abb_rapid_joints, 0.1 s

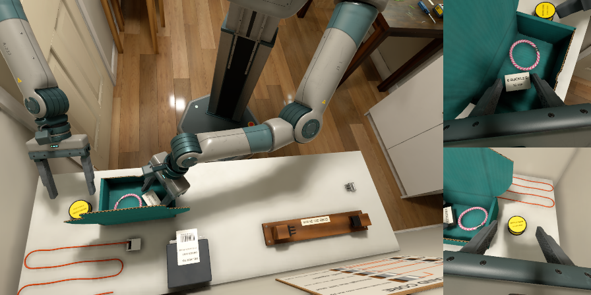R joints 75 52 -116 88 27 -15 -116, 732 -336 80, 64 29 -71, 41 -91 0, 90. L joints 43 3 -63 75 -154 67 25, 676 -124 36, 41 -29 -87, -58 -81 0, 71. Torso joints 847. Base. Camera 780 21 782, -43 2 -90, -27 95 15
T_ROB_R: MoveAbsJ [75.0,52.1,-115.5,87.8,27.1,-14.8,-115.7], vmax, fine, tool0;
T_ROB_R: g_MoveTo 90.0;
T_ROB_L: MoveAbsJ [42.9,2.6,-62.8,75.4,-153.7,67.3,24.6], vmax, fine, tool0;
T_ROB_L: g_MoveTo 70.8;
Set_torso [847.1];
Set_base [0.0,0.0,0.0];

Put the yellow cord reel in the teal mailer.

T_ROB_R: MoveAbsJ [71.6,47.2,-114.4,79.9,26.5,-11.9,-114.9], vmax, fine, tool0;
T_ROB_L: MoveAbsJ [43.5,4.7,-62.2,83.5,-153.1,73.6,26.8], vmax, fine, tool0;
Set_base [0.0,0.1,0.0];
